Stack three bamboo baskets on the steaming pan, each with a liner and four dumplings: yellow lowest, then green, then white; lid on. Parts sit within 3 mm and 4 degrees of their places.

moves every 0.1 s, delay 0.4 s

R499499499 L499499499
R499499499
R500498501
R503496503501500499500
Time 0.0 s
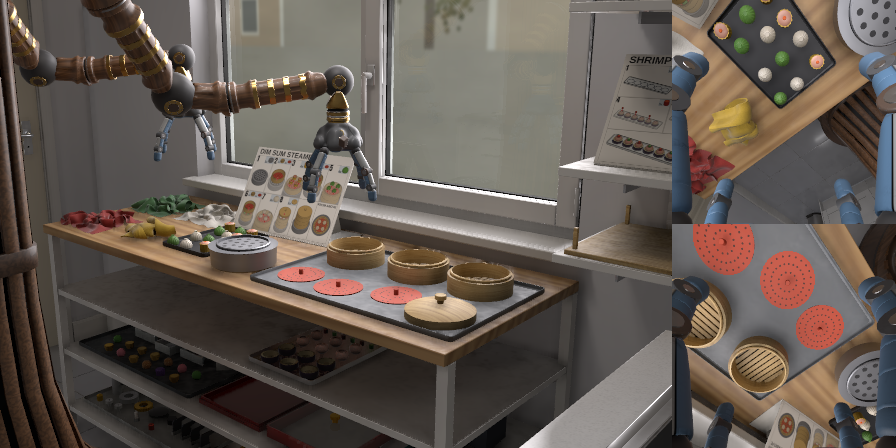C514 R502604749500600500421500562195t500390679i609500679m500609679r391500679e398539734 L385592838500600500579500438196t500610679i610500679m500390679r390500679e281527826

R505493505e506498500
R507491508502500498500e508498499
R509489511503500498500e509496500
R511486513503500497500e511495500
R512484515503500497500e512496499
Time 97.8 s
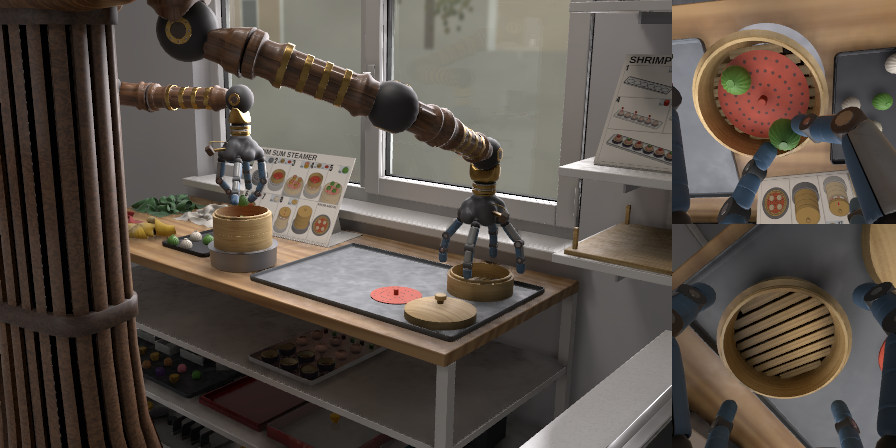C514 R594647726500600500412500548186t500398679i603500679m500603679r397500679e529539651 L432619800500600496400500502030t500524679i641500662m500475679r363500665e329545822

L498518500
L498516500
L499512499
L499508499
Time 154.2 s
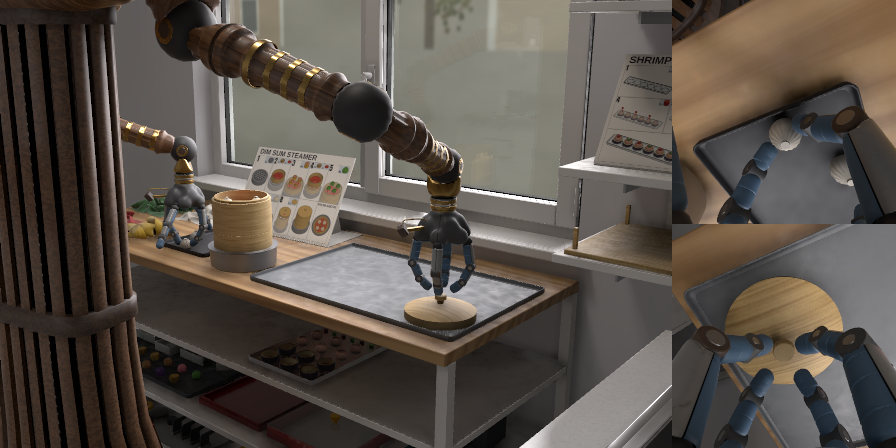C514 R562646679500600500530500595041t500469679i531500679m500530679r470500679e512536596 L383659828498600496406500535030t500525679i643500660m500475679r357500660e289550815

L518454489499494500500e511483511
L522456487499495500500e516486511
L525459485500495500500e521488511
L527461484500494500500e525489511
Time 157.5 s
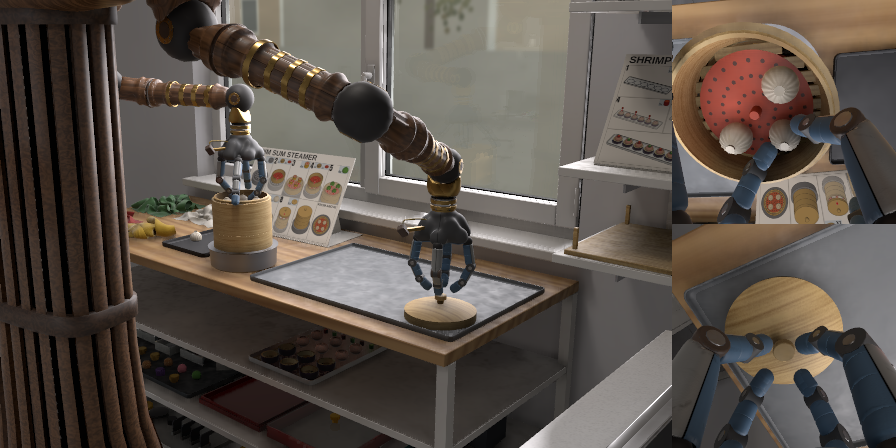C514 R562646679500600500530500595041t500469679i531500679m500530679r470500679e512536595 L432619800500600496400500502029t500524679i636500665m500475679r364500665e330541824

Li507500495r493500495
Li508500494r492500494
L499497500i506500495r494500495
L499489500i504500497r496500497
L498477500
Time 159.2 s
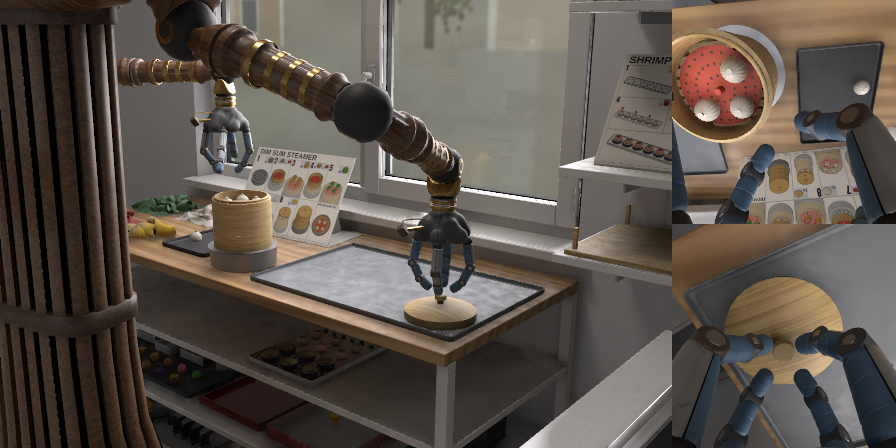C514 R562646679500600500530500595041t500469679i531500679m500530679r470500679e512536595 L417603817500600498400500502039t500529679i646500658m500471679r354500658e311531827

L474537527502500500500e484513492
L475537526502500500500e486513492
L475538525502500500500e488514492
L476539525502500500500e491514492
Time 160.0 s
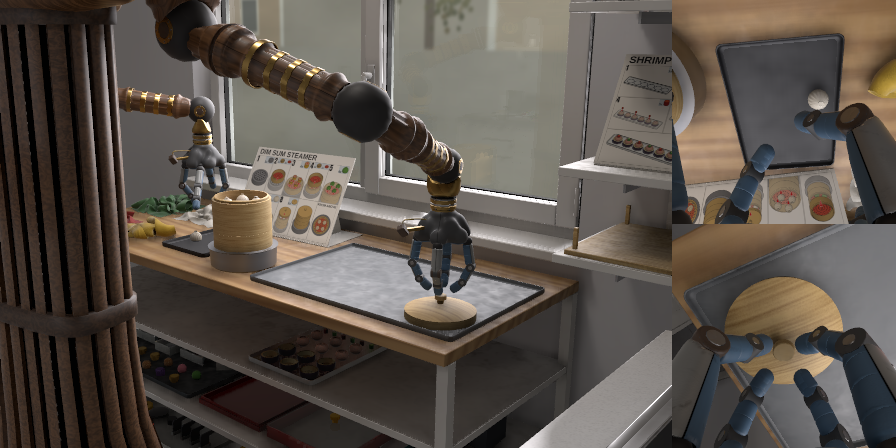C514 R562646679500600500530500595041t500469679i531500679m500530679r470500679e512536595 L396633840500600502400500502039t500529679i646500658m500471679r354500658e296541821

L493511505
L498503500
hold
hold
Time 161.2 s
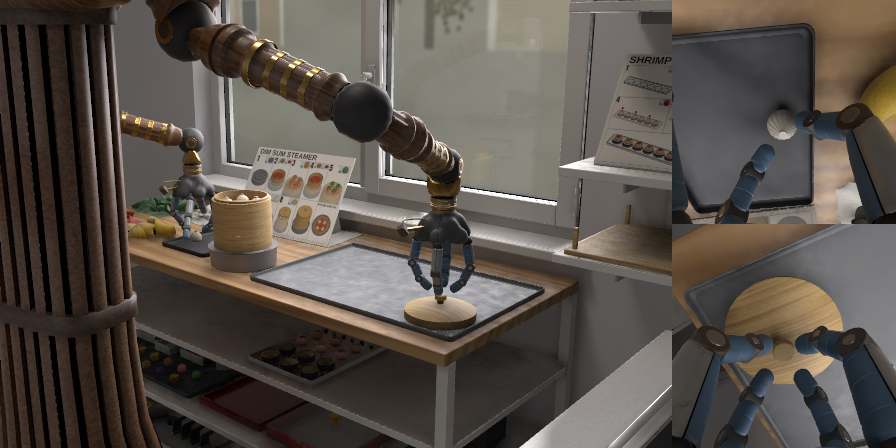C514 R562646679500600500530500595041t500469679i531500679m500530679r470500679e512536596 L387657852500600504400500502039t500529679i646500658m500471679r354500658e294551816

Lt500497500m500503500
Lt500495500m500505500
Lt500495500m500505500
Lt500495500m500505500
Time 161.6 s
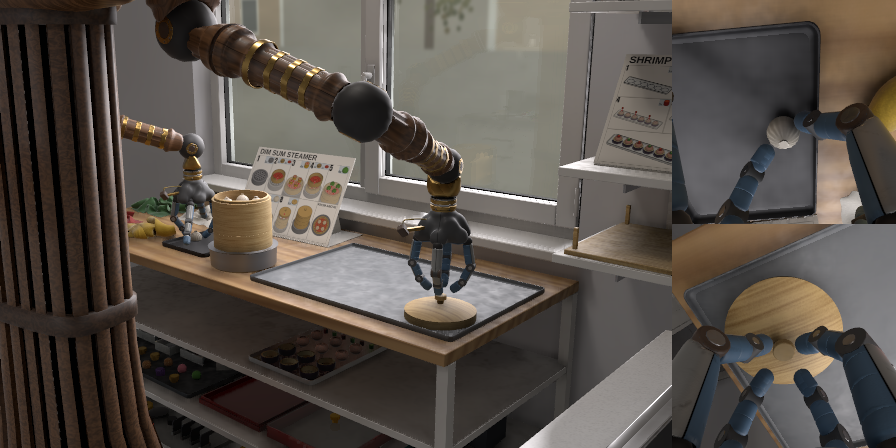C514 R562646679500600500530500595041t500469679i531500679m500530679r470500679e512536596 L387660852500600504400500502039t500529679i646500658m500471679r354500658e295552815

Lt500498499m500503499
Li498500502m500504497r502500502
L499498500i496500503m500504497r504500503
L499489500t500496498i496500504m500505498r504500504e499493503
L499476499500499500500m500504499e496486506
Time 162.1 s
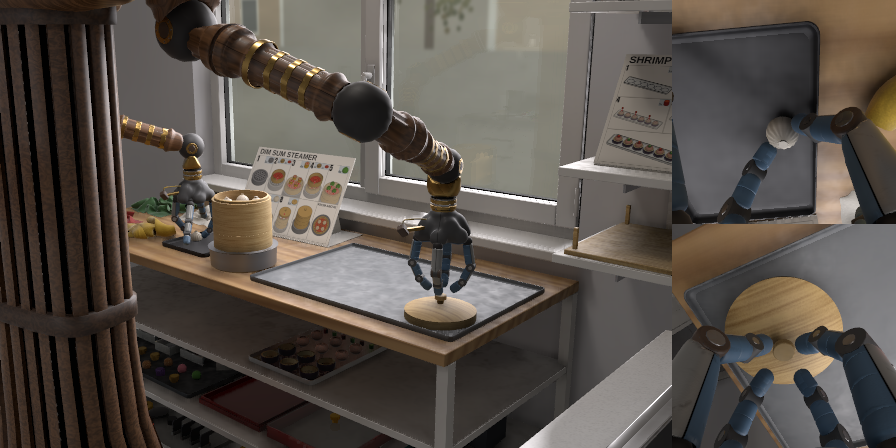C514 R562646679500600500530500595041t500469679i531500679m500530679r470500679e512536596 L387660852500600504400500502031t500525680i646500658m500474680r354500658e295552815

L501462495500498500500i495500504r505500504e494482507
L504452491500498500500t500497499i497500503r504500503e495480508
L508449486500498500500e497480508
L512451480500497500500i498500501r502500502e501482508
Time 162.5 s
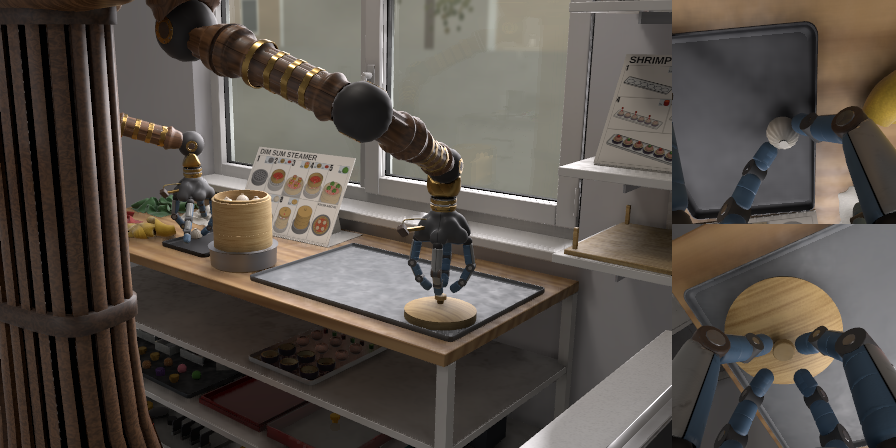C514 R562646679500600500530500595041t500469679i531500679m500530679r470500679e512536596 L387657852500600504400500501030t500525679i642500661m500475679r358500661e294551816

L516455474499497500500i499500500r502500502e506484508
L519458470499498500500e511487508
L522463466499498500500i499500501r498500498e516491508
L523467464499497500500e520493508
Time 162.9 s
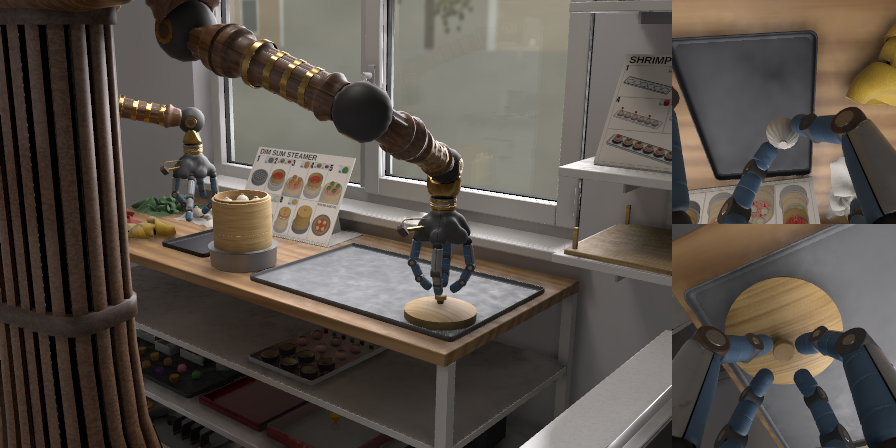C514 R562646679500600500530500595041t500469679i531500679m500530679r470500679e512536596 L389637847500600505400500498029t500524679i639500664m500475679r362500664e291543819

L524471461499497500500e524494508
L525474459499498500500e528495508
L526477458500498500500
L527480458500498500500
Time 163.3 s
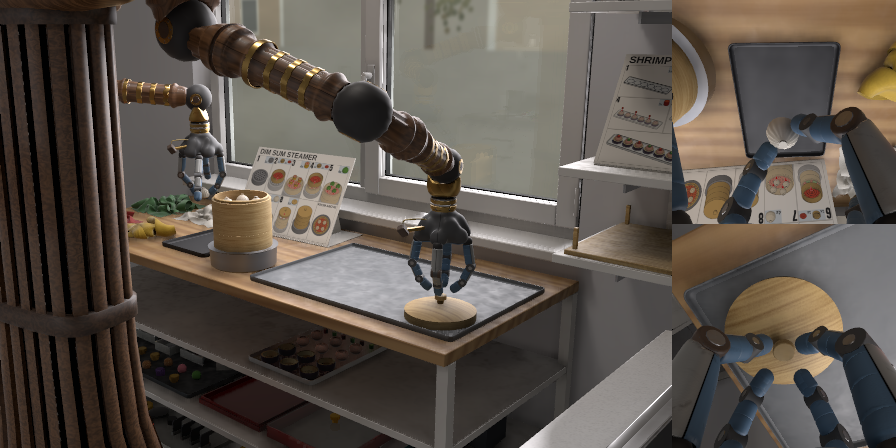C514 R562646679500600500530500595041t500469679i531500679m500530679r470500679e512536596 L398619834500600505400500494029t500524679i637500664m500476679r363500666e294537822

L528484456499498500500
L528487455499497500500e540501503
L528490455
L528493455500498500500
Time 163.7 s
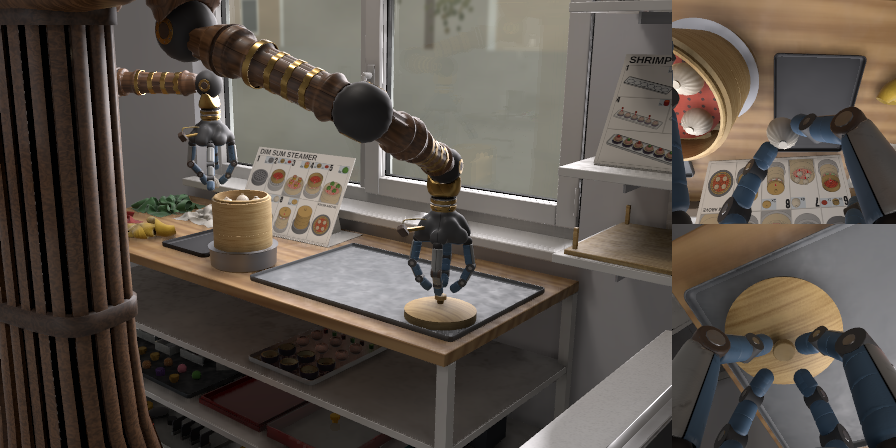C514 R562646679500600500530500595041t500469679i531500679m500530679r470500679e512536596 L411607814500600505401500489029t500524679i636500666m500476679r365500666e308535826

L527499455500497500500
L526505458e542510493
L518511470499498499500e530509493
L510514482
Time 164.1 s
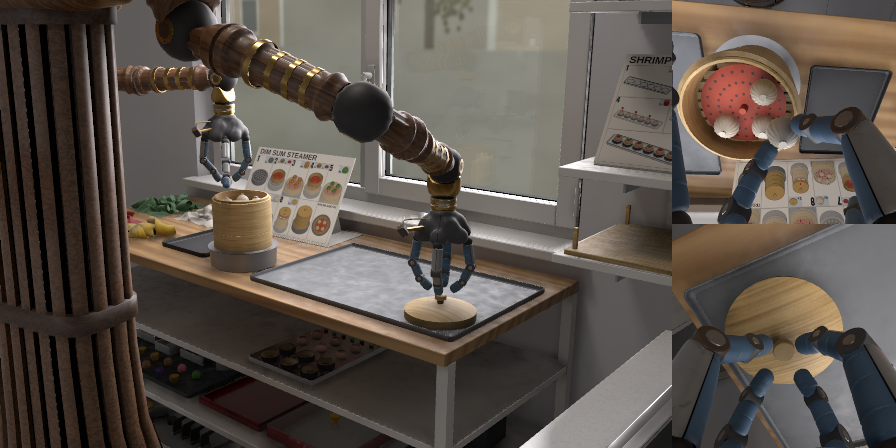C514 R562646679500600500530500595041t500469679i531500679m500530679r470500679e512536596 L423603796499600505401500486029t500524679i636500666m500476679r365500666e322535826

L503509492
hold
L498499500
hold
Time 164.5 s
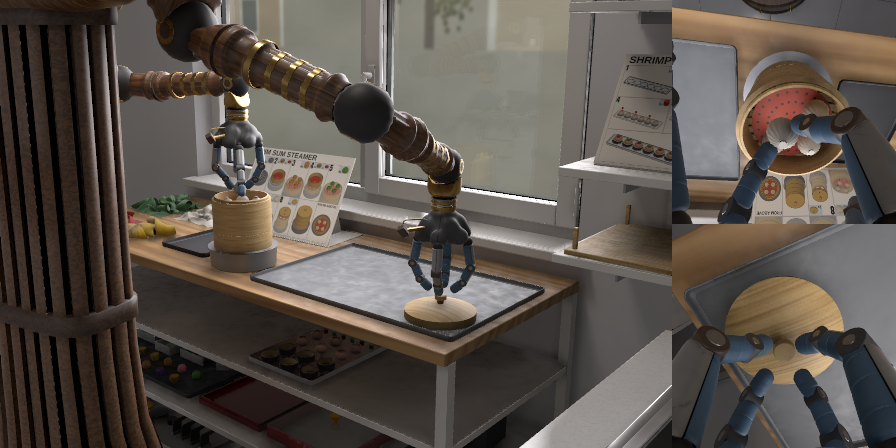C514 R562646679500600500530500595041t500469679i531500679m500530679r470500679e512536595 L433607780499600505402500482028t500524679i636500666m500476679r365500667e340540823

L499500500
L498505499
R499500500 L497511499500501500500
R498504500 L498516499
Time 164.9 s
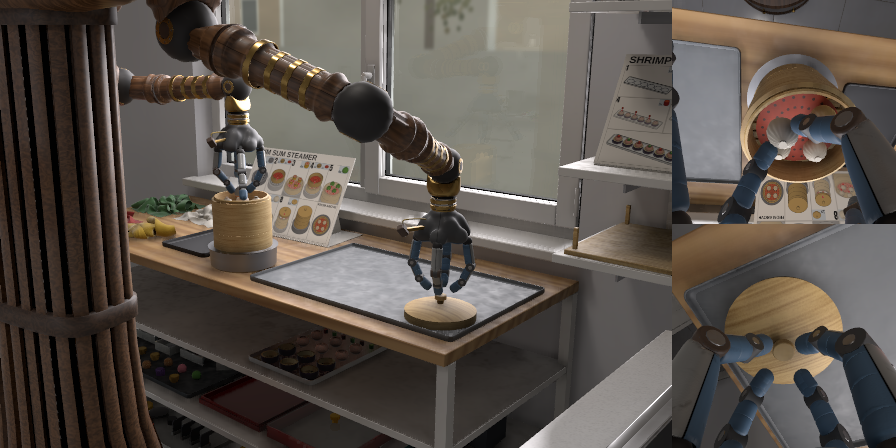C514 R562646679500600500530500595041t500469679i531500679m500530679r470500679e512536595 L433608780499600504402500482028t500524679i636500666m500476679r365500667e340541823

R498508500 L498518500
R499512499 L498516500
R499513499 L499512500
R498510499500500500500 L499507499
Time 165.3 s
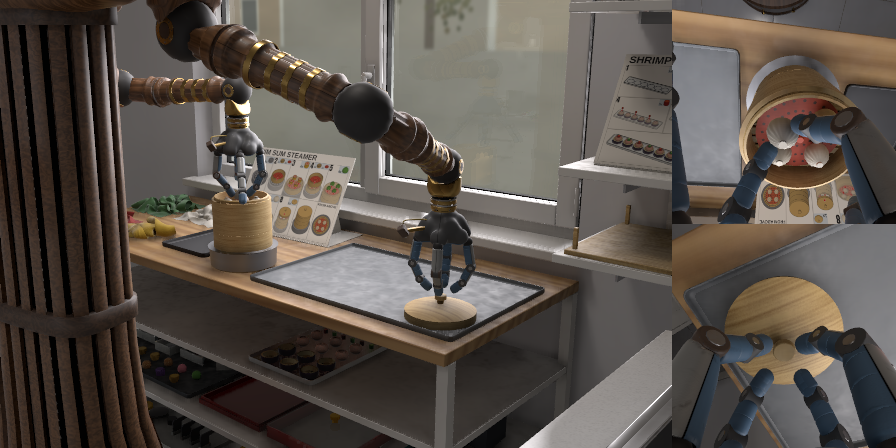C514 R562646679500600500530500595041t500469679i531500679m500530679r470500679e512536596 L433611780499600504401500483028t500524679i636500666m500476679r365500667e339542822

R498505500 L498504499
hold
hold
Rt500503500i497500500m500497500r503500500 Lm500503499r496500497
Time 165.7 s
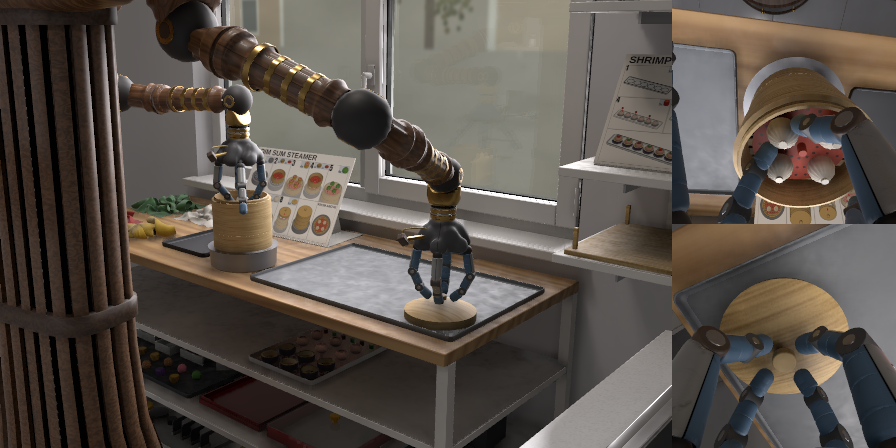C514 R562652679500600500530500595041t500469679i531500679m500530679r470500679e511540597 L433618780499600504401500483028t500524679i636500666m500476679r365500667e339546821

Rt500505500i495500500m500494500r505500500 Lt500499500m500501500r499500499
Ri495500500 Lt500501500m500499500r500500501
Rt500505500i495500500m500494500r505500500 Lt500502500m500499500r501500501
Rt500505500i495500500m500494500r505500500 Lt500502500m500498500
Rt500505500i495500500m500494500r505500500 Lt500503500m500497500
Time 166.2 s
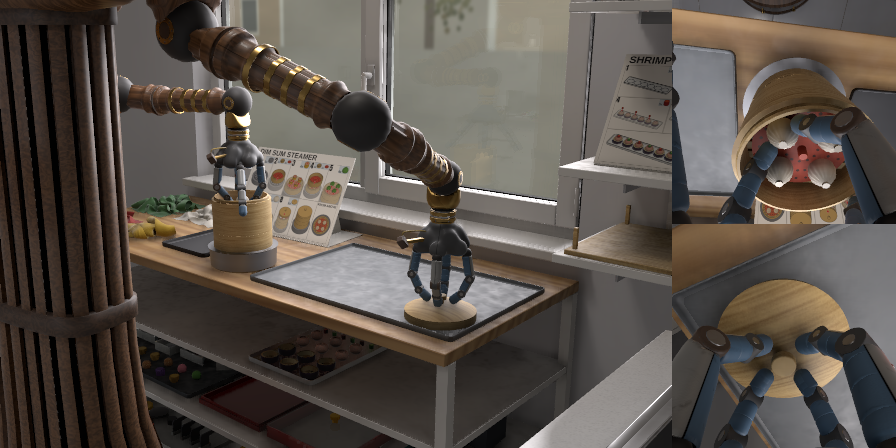C514 R562653679500600500530500595039t500471679i530500679m500529679r471500679e511541597 L433619780499600504401500483028t500524679i636500666m500476679r364500666e339547820

Rt500505500i494500500m500494499r506500500 Lt500503500m500496500
Rt500499500i494500500m500499499r501500500 Lt500503500i504500497r495500496
Rt500503499i496500498m500494497r505500498 Li507500495r493500494
Rt500506497i493500495m500490495r508500495 Li508500494r491500492
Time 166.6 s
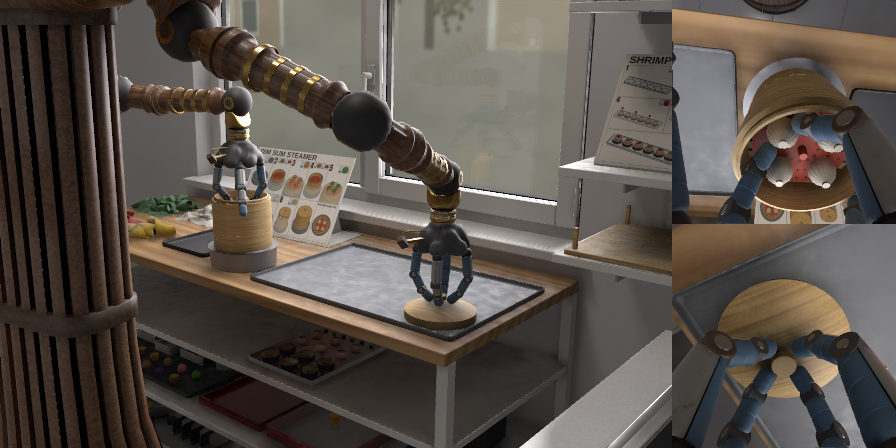C514 R562653679500600500530500595028t500476679i524500679m500523679r476500679e511540597 L433619780499600504401500483032t500526679i636500666m500474679r366500668e339547820

R499499500t500505497i495500496m500491496 L499497500i506500495r491500492
R499492500t500504498m500493497r506501497 L499488500r491500492e504491503
R497484501 L498478500t500502500i502500498m500498500r493500494
R488480508 L492471504t500508500m500492500r494500495
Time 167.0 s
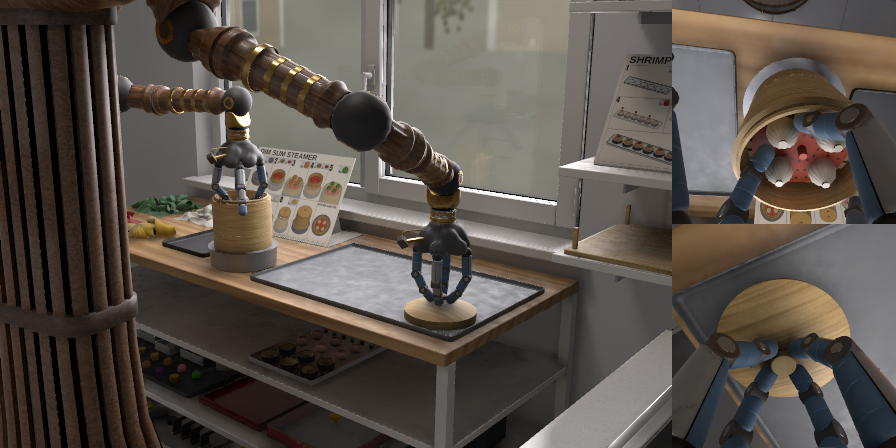C514 R562653679500600500530500595025t500478679i521500680m500522680r477499680e511540597 L433619780499600504401500483039t500529679i641500662m500471679r363500666e339547820

R477480518e505493503 L485470510t500513500i501500499m500487500r497500497
R468478526i494501497m500492496r507500496e507493507 L473475520t500517500i503500497m500483500r495500496
R462476530t500505497r508500496e508495510 L463481529t500514500m500486500r498500498
R460476532i493501497e508499512 L457487533r498500498
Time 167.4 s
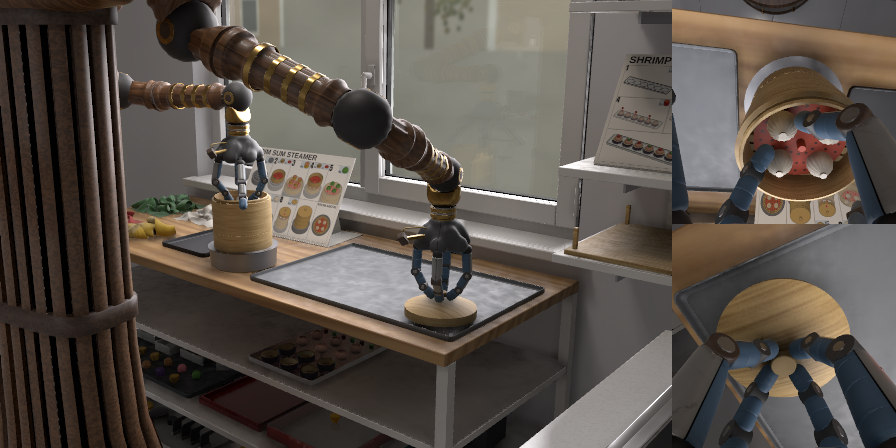C514 R562650679500600500530500595024t500478679i522500679m500521680r478500679e511539596 L433614780499600504401500483040t500529679i645500658m500470679r359500662e339544822

R460477532e510498515 L455491533
R461478532t500505498i493500497 L456493533
R461478532500499501500 L457495534
R461478532 L456496534e451489494
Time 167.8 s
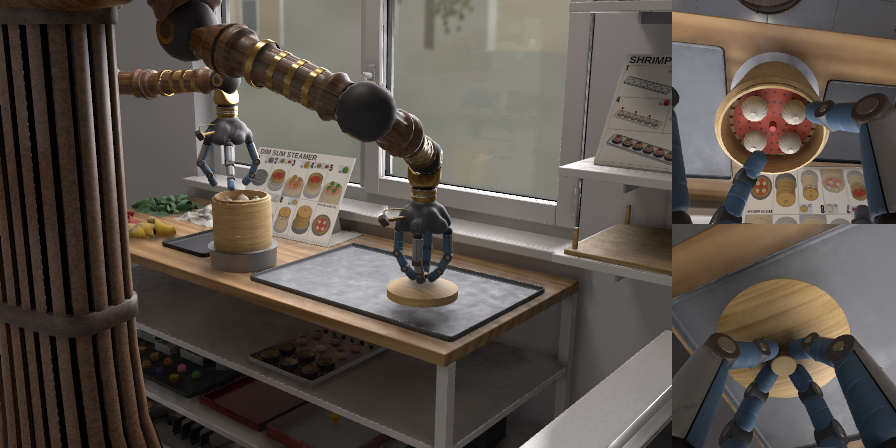C514 R550641690500600500530500595024t500478679i521500679m500521679r478499679e513536597 L423603788500600504401501483072t500547679i644500660m500455679r355500658e326538825

R460478532 L455495534e452487492
R460478532 L455494534e454487490
R460478532 L458495532e458488489
R460478532 L466495526e468491490
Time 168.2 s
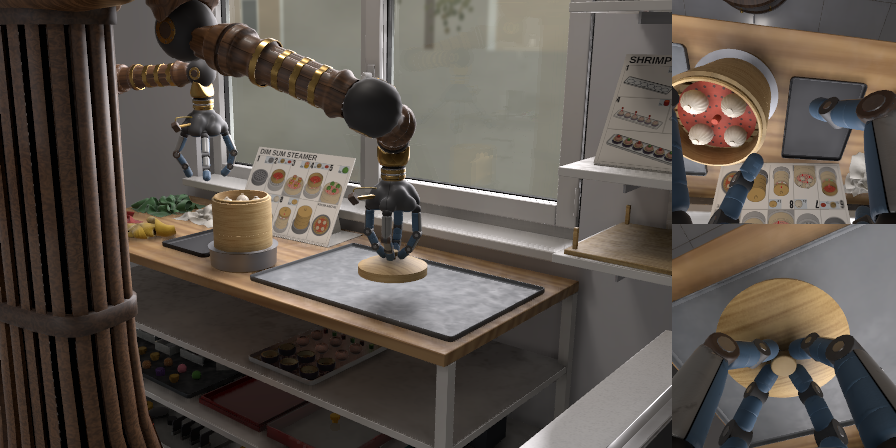C514 R531630706500600500530500595024t500478679i521500679m500521679r478499679e518536606 L402600805500600504401501483080t500550679i644500660m500451679r354500658e297533824

R461479532 L475495518
R461479532 L486497509
R461479532e510503546
R461479532e510499548 L500499500
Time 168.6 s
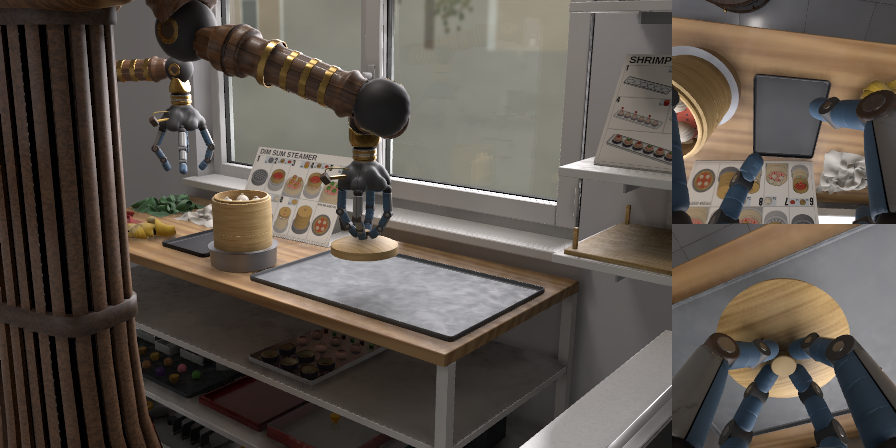C514 R516622718500600500530500596024t500478679i521500679m500521679r478499679e522536615 L386598818500600504401501483080t500550679i644500660m500451679r354500658e281529820

R460479532
R460478532 L499499499
R460478531
R461478531
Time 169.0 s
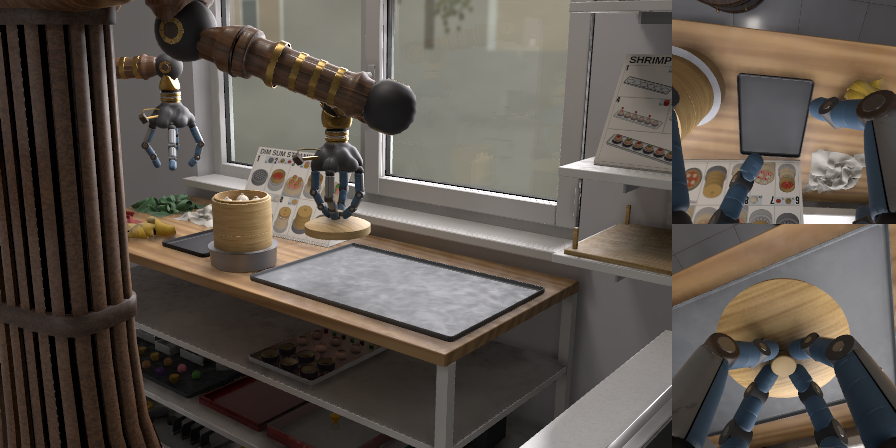C514 R499613733500600500530500595024t500478679i521500679m500521679r478499679e527538632 L379597823500600504401500483080t500550679i644500660m500451679r354500658e275528818

R463479530e498496554
R469483524500499500500e497494545
R478487517m499492497e497496532
R489493508
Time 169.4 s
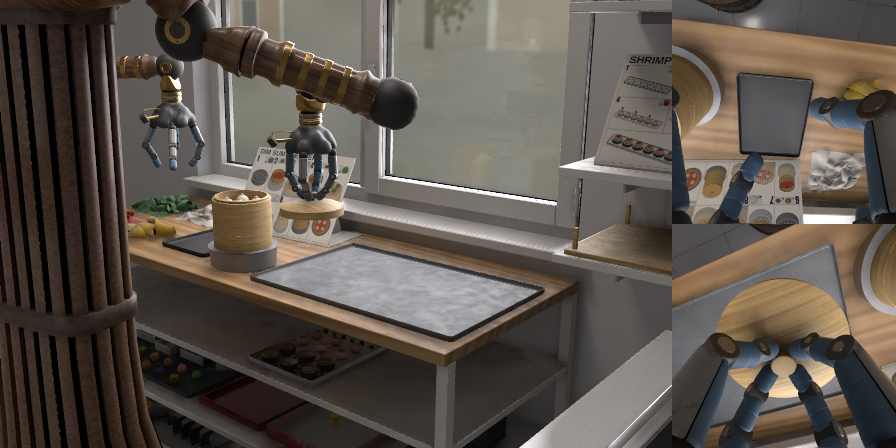C514 R482604747500600500530500596024t500478679i521500679m500521679r478499679e529538654 L379597823499600504401500483080t500550679i644500660m500451679r354500658e275527818

hold
R500499498
hold
hold
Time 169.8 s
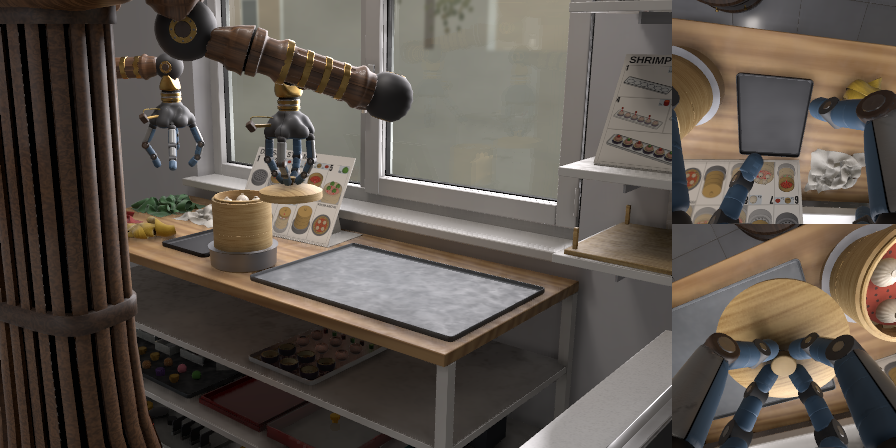C514 R469597758500600499529501596024t500478679i521500679m500521679r478499679e528536674 L379597823499600504401500483080t500550679i644500660m500451679r354500658e275527818

hold
R501500499 L500500499
hold
hold
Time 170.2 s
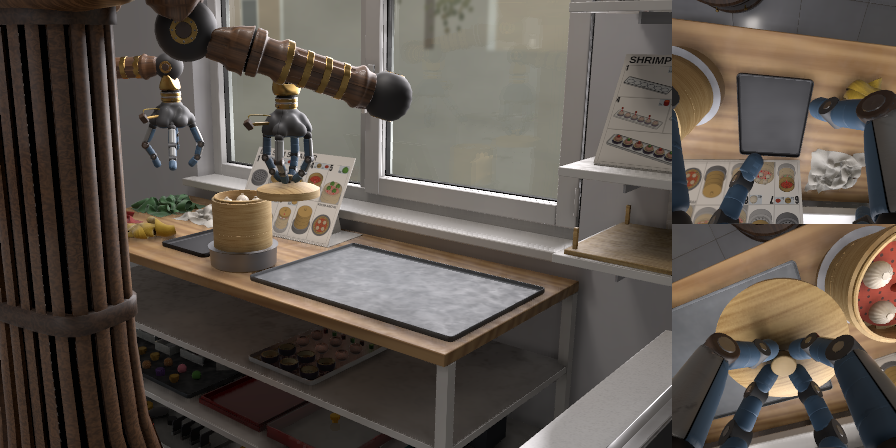C514 R468596759500600500529500596024t500478679i521500679m500521680r478499679e528536675 L379597823499600504401500483080t500550679i644500660m500451679r354500658e275527818

hold
R492500506 L500499499
R481501514
R470502524
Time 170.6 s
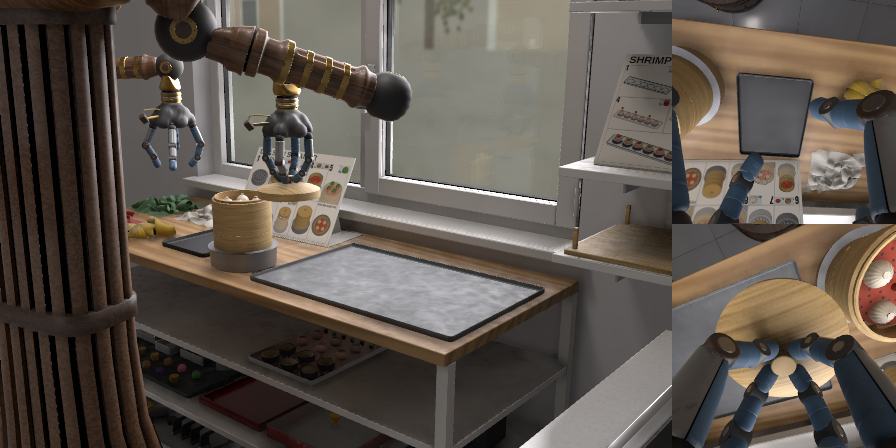C514 R468596759500600500529500596024t500478679i521500679m500521680r478499679e528536675 L379597823499600504401500483080t500550679i644500660m500451679r354500658e275528818

R462502532e484503549
R458502535e480502553
R457502534501500500500e477501552
R457503533
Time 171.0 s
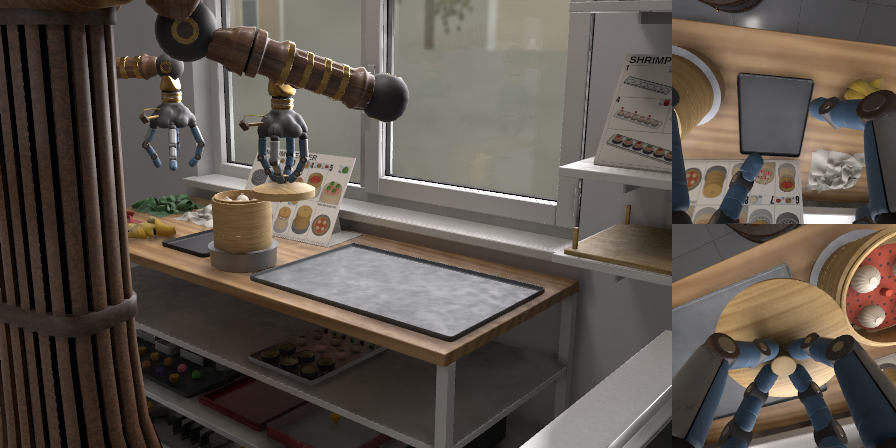C514 R463597763500600500529500596024t500478679i521500679m499521680r478499679e527537680 L379597823499600504401500483080t500550679i644500660m500451679r354500658e275528818

R460502532
R468501526
R477502518
R489504508e492500511
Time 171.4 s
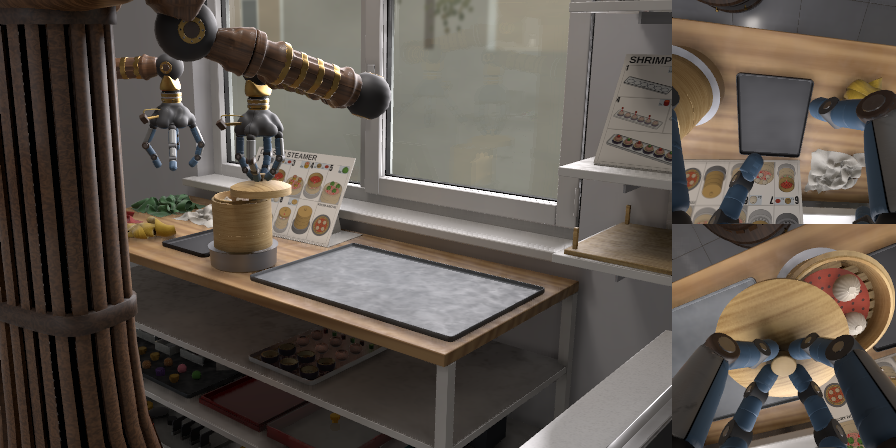C514 R443599781500600499529501596024t500478679i521500679m499521680r478499679e516539707 L379597823499600504401500483080t500550679i644500660m500451679r354500658e275527818

R498506501
R502507498
R501508497
R500505498
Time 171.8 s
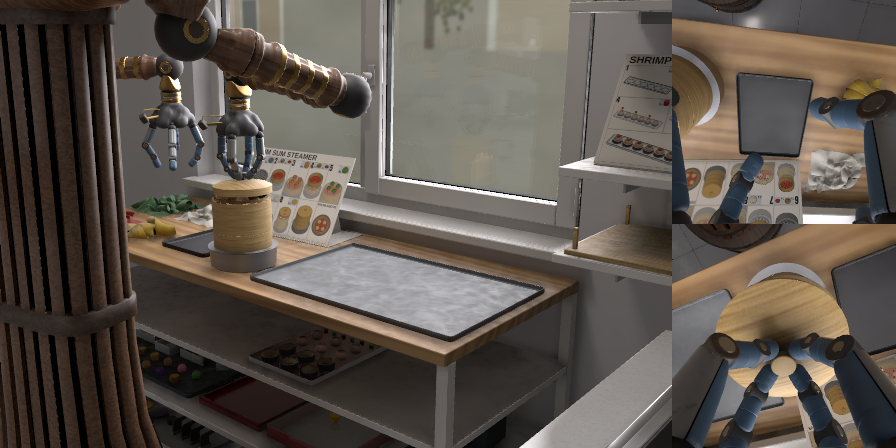C514 R432600790500600499529501596024t500478679i521500679m499521680r478499679e508540718 L379597824499600504401500483080t500550679i644500660m500451679r354500658e275527818

R500503499t500504498i495500497m499494497r505501498
Rt500501499i498500499m500498499r502500499
Rt500499500i501500500m500501500r499500500
Rt500499500i502500500r499500500
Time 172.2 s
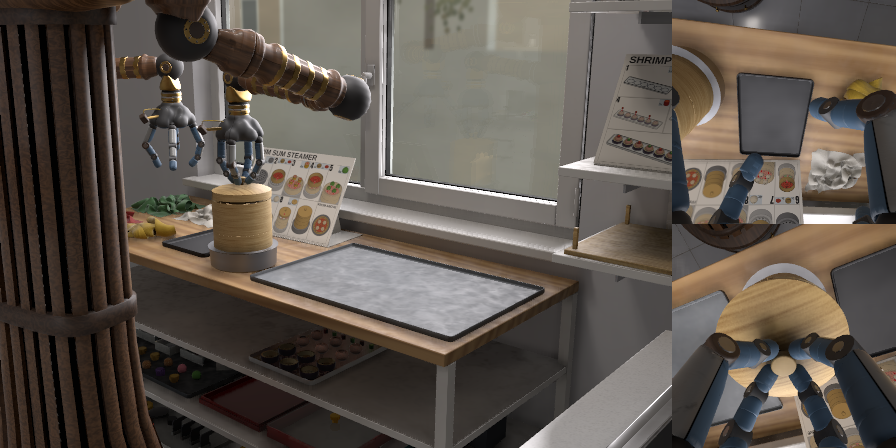C514 R433604790500600500529500596024t500478679i521500679m499521680r478499679e508541718 L379597823499600504401500483080t500550679i644500660m500451679r354500658e275527818

Rt500498500i502500500m500502500r498500500
Rt500498500i503500500m500503500r498500500
Rt500495500i506500500m500507500r495500500
Rm500506499
hold
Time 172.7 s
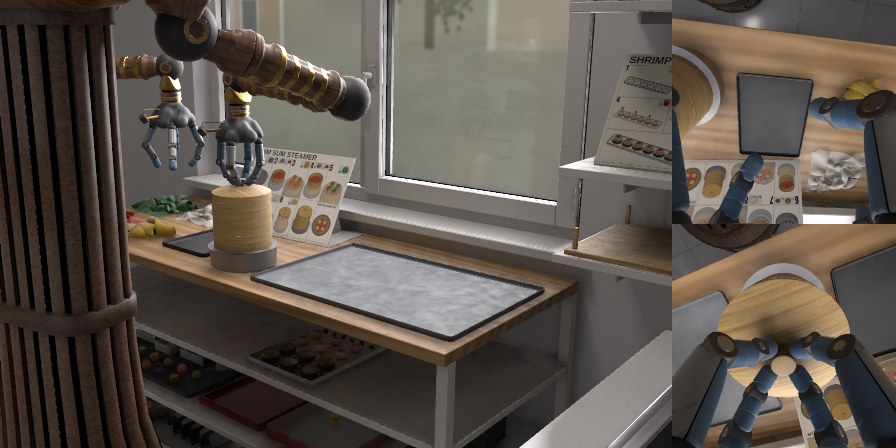C514 R432604790500600500529500596027t500476679i523500679m499523680r476499680e508541718 L379597823499600504401500483080t500550679i644500660m500451679r354500658e275528818

Rr499501500
R500498498m501500500
R500491498
R502482498t500498500i502500500m500502500r498500500
